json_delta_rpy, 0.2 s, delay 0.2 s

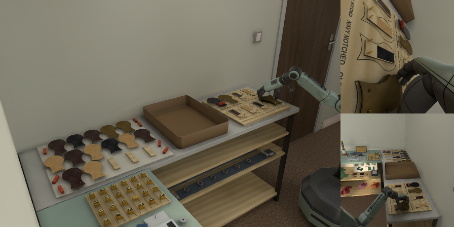R 334 -515 46, -34 -32 -88, 70 -72 -1, 82, tips 19 6 149, 31 110 150, 8 105 150, -13 49 78. Base. Camera 1923 635 879, -50 -74 -45, -82 57 -2

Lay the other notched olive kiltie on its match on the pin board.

{"arm": {"position": {"x": 0.7, "y": -2.9, "z": -2.4}, "rotation": {"roll": 0.7, "pitch": -2.9, "yaw": -0.5}, "thumb": {"thumb_x": -0.2, "thumb_y": -2.4, "thumb_z": -0.3}}}
